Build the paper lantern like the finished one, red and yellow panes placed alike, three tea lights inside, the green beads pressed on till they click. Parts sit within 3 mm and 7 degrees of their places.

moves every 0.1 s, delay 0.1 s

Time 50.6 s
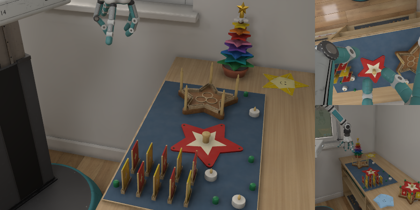C533 R474607522500600500598500520047t500468646i613463629m519525647r481525647l387463629e406473536

B540507563
B543507568
R500500500 B543507569
B540507566
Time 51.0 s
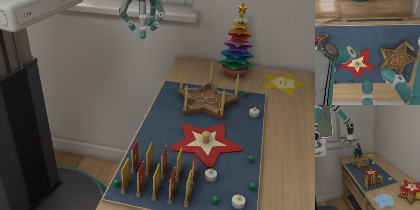C533 R495608535499600500593500538047t500468646i613463629m519525647r481525647l387463629e425473537

B536507559
B529505548
B520503533
B510501516
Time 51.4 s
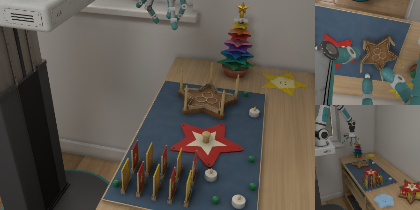C533 R509608550499600500585501553047t500468646i613463629m519525647r481525647l387463629e438473540

hold
hold
hold
hold
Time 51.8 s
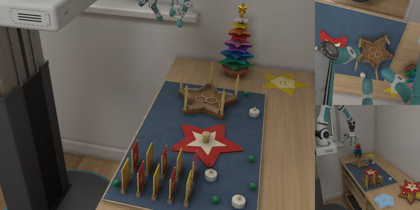C533 R509607552500600500584500554047t500468646i613463629m519525647r481525647l387463629e438473540

hold
hold
hold
hold
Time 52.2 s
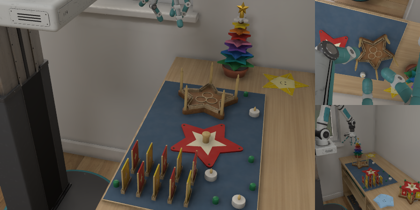C533 R510608552499600500584500554047t500468646i613463629m519525647r481525647l387463629e439473540

R499500499
R499504499e500505500
R499510499e500511500
R498516499e500517500
R499522499e502520501
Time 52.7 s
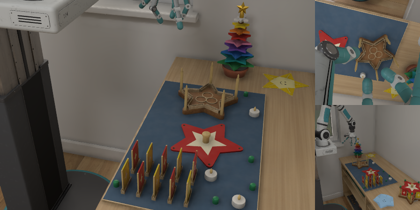C533 R510611551499600500584500554047t500468646i613463629m519525647r481525647l387463629e439477540

R499526499e504523501
R499523500e502522500
R499519500e499521500
R499520499e500521500
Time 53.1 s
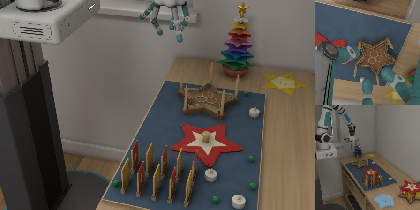C533 R510622552499600500584500554047t500468646i613463629m519525647r481525647l387463629e440487541

R498520499e500521500
R498520499e500520500
R499519499e500520500
R499519499e500521500
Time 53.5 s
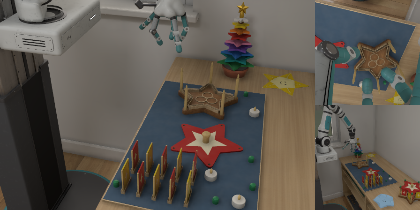C533 R510631552499600500584500554047t500468646i613463629m519525647r481525647l387463629e440496541

R499519499e499521500
R499519500e499521500
R499518500e499521500
R499514499e496520500
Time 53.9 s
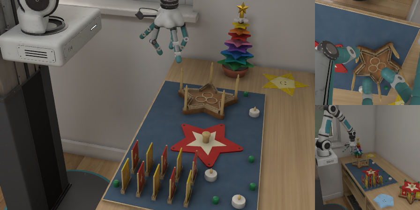C533 R510640552499600500584500554047t500468646i613463629m519525647r481525647l387463629e440505541

R499508499e496513499
hold
hold
hold
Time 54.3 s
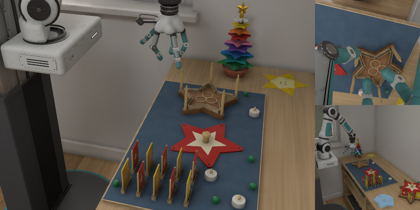C533 R510642552500600500584500554047t500468646i613463629m519525647r481525647l387463629e439508540

hold
hold
R503500488
R508500475
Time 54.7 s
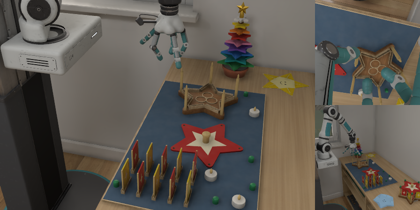C533 R510643551499600500584500554047t500468646i613463629m519525647r481525647l387463629e439508540

R513500462
R516499454
R517499450
R517500449499499500500
